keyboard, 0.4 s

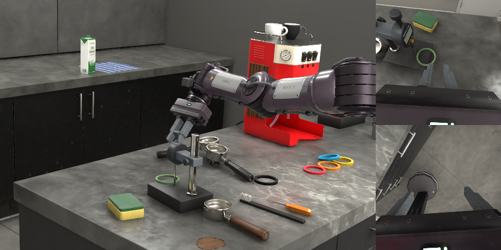R 889 276 1601, 0 100 0, 100 0 3, 110. L -12 506 1687, -45 73 -51, -74 1 67, 22. Camera 637, 1 26 96, 100 -5 0

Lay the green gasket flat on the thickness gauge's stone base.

R> a1 s1 L> r2 w1
